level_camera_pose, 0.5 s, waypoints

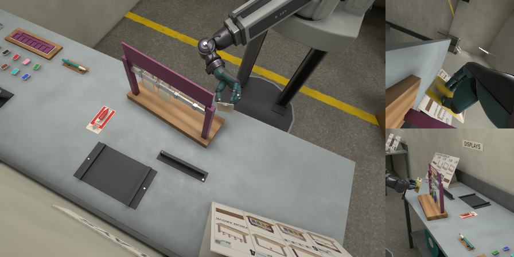R 164 709 468, -17 34 -92, 98 -5 -19, 21, tips 15 26 122, 21 63 123, 4 62 123, -13 61 120, -27 59 108. Base. Camera 820, 4 89 46, 100 -5 0
R541677367483534408598495481021t500500500i500500500m500500500r500500500l500500500 B500500500

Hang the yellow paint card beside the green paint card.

R520675380457502410590504457006t501521493i499491498m500497498r500495498l500501500
